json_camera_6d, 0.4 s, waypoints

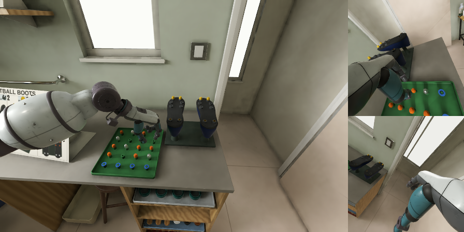R 449 -82 190, 0 81 59, 5 -59 81, 119, tips 21 -14 152, 30 130 154, 6 130 155. L -105 96 594, 1 81 59, -90 26 -34, 15, tips 21 -33 153, 23 -83 155, 9 -55 93. Base. Head 3 36. Camera 515, 0 -81 -59
{"right": {"position": [0.449, -0.082, 0.190], "rotation": [-0.999, -0.029, 0.044, 0.052, -0.588, 0.807], "gripper": 0.119, "thumb": [0.021, -0.014, 0.152], "index": [0.030, 0.130, 0.154], "middle": [0.006, 0.130, 0.155]}, "left": {"position": [-0.105, 0.096, 0.594], "rotation": [0.429, 0.528, -0.732, -0.903, 0.262, -0.341], "gripper": 0.015, "thumb": [0.021, -0.033, 0.153], "index": [0.023, -0.083, 0.155], "middle": [0.009, -0.055, 0.093]}, "base": [0.000, 0.000, 0.000], "head": [0.053, 0.628]}

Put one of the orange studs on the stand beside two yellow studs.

{"right": {"position": [0.449, -0.082, 0.190], "rotation": [-0.999, -0.029, 0.044, 0.052, -0.588, 0.807], "gripper": 0.119, "thumb": [0.021, -0.014, 0.152], "index": [0.030, 0.130, 0.154], "middle": [0.006, 0.130, 0.155]}, "left": {"position": [-0.105, 0.120, 0.611], "rotation": [0.430, 0.530, -0.731, -0.903, 0.263, -0.340], "gripper": 0.016, "thumb": [0.021, -0.034, 0.153], "index": [0.023, -0.082, 0.155], "middle": [0.009, -0.054, 0.092]}, "base": [0.000, 0.000, 0.000], "head": [0.053, 0.628]}
